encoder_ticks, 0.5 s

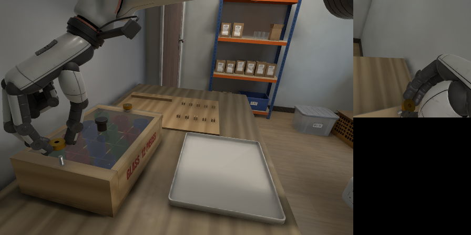R joints 13 49 51 14 69 -79, 841 -62 158, 0 1 -100, 81 58 0, 20, tips 20 45 176, 34 86 178, 8 86 178, -14 61 79, -31 59 72. Torso joints 475. Base. Camera 632 285 376, -4 -91 -42, -100 2 6
2198,2601,2630,2205,2828,1146,20,20,45,176,34,86,178,8,86,178,-14,61,79,-31,59,72,475,0,0,2048

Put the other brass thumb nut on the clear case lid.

2200,2598,2656,2224,2805,1136,5,21,58,173,32,78,175,8,81,175,-15,61,79,-30,59,73,475,0,0,2048
